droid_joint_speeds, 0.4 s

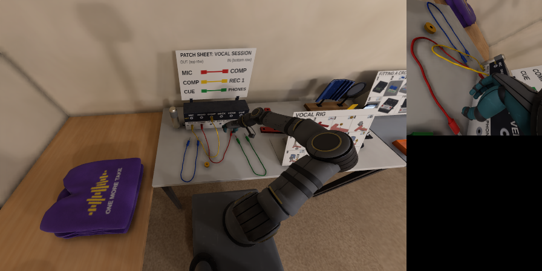R joints 68 54 62 102 -6 36 -97, 513 -46 82, 26 -2 -97, 28 96 5, 28, tips 12 19 104, 17 59 105, 3 60 105. Torso joints 575. Base. Head -5 52. Camera 14 151 700, 61 -5 -79, -9 -100 0

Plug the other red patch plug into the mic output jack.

[-0.37, 0.27, -0.30, -0.58, -0.07, 0.25, 0.15, 0.65, 0.000, 0.000, 0.000, 0.000, 0.000, 0.000, 0.000, 0.000, 0.000, 0.000, 0.000, 0.000, 0.000, 0.00, 0.00]
